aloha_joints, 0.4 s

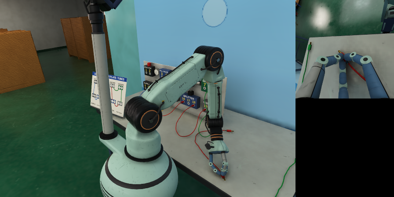R joints 12 54 117 127 -48 157, 262 -214 16, -51 -51 -69, 27 67 -69, 5, tips 0 -11 146, 8 2 143, -13 0 144. Torso joints 318. Base. Camera -413 -542 738, 57 71 -41, 76 -65 -7
[0.206, 0.945, 2.038, 2.222, -0.843, 2.746, 0.03, 0.000, -0.011, 0.146, 0.008, 0.002, 0.143, -0.013, 0.000, 0.144, 0.318, 0.000, 0.000, 0.000]

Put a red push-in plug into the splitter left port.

[0.207, 0.882, 2.068, 2.244, -0.863, 2.711, 0.03, 0.000, -0.006, 0.144, -0.014, -0.006, 0.127, 0.009, -0.004, 0.130, 0.318, 0.000, 0.000, 0.000]
